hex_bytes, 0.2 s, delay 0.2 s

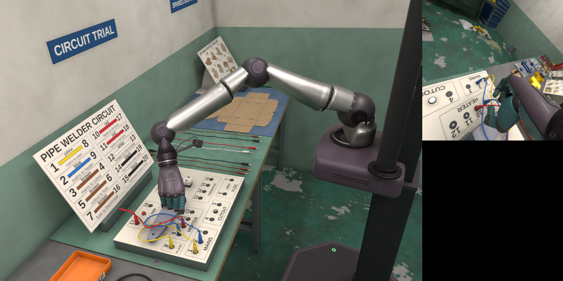R -141 692 793, 0 100 -1, 22 -1 -98, 12, tips 17 28 106, 17 66 108, 6 44 76, -10 40 66, -21 39 60. Base. Camera 1591, -3 50 87, 100 7 0

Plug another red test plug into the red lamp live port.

8037FD7FC800800800E04800800800800800800800800800800800800800800800800800800
